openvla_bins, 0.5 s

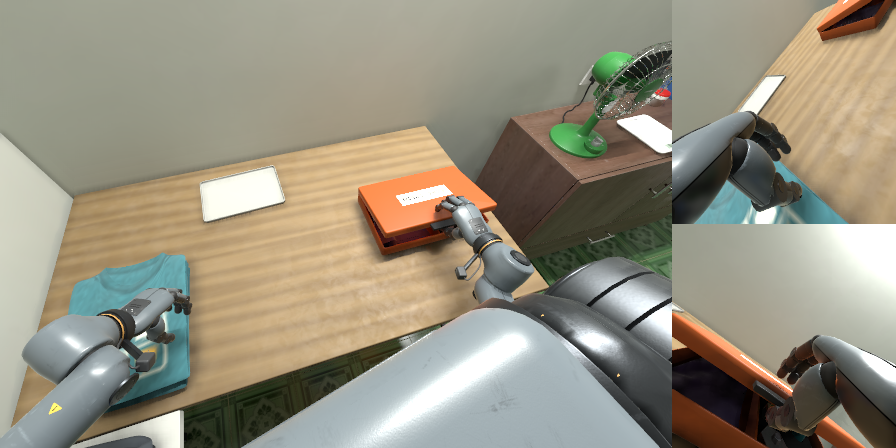R 293 -15 807, -20 -7 98, -21 -97 -11, 41, tips 17 18 124, 26 74 125, 6 78 126, -15 74 121. L -334 206 621, -1 60 80, -14 79 -60, 40, tips 17 -19 124, 26 -75 125, 6 -75 124, -15 -75 121. Base. Camera 754, 0 -58 -81

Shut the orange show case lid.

129 154 152 132 128 128 103 128 128 128 128 128 128 128 125 127 128 128 128 129 127 129 128 128 128 108 128 128 128 128 128 128 128 128 128 128 128 128 128 128 128
